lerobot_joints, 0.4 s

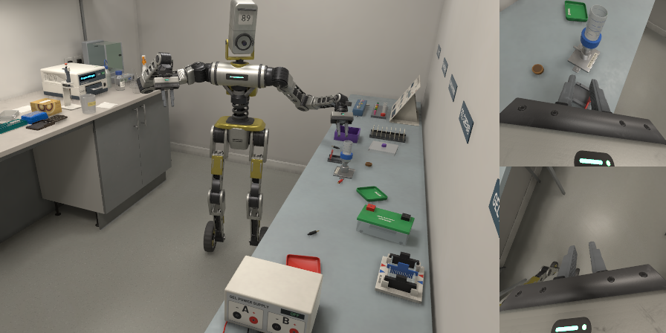R joints 71 56 -41 109 -99 100 18, 476 -254 314, 39 20 -90, 45 -89 0, 24. L joints -48 24 75 116 -97 68 -34, 208 575 145, 74 10 -67, 13 -99 0, 27. Torso joints 468. Base. Camera 2230 369 833, -90 -12 -41, -15 99 3
{"right_j1.pos": 70.9, "right_j2.pos": 55.7, "right_j3.pos": -40.8, "right_j4.pos": 109.2, "right_j5.pos": -99.3, "right_j6.pos": 100.1, "right_j7.pos": 18.2, "right_grip.pos": 22, "left_j1.pos": -47.9, "left_j2.pos": 23.8, "left_j3.pos": 74.8, "left_j4.pos": 115.6, "left_j5.pos": -97.3, "left_j6.pos": 68.1, "left_j7.pos": -34.0, "left_grip.pos": 25, "t1.pos": 468.2, "forward.pos": 0.0, "left.pos": 0.0, "turn_left.pos": 0.0}

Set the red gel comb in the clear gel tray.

{"right_j1.pos": 70.9, "right_j2.pos": 55.7, "right_j3.pos": -40.8, "right_j4.pos": 109.2, "right_j5.pos": -99.4, "right_j6.pos": 100.1, "right_j7.pos": 18.2, "right_grip.pos": 22, "left_j1.pos": -49.6, "left_j2.pos": 20.1, "left_j3.pos": 73.6, "left_j4.pos": 109.5, "left_j5.pos": -86.0, "left_j6.pos": 74.4, "left_j7.pos": -57.5, "left_grip.pos": 28, "t1.pos": 468.1, "forward.pos": 0.0, "left.pos": 0.0, "turn_left.pos": 0.0}
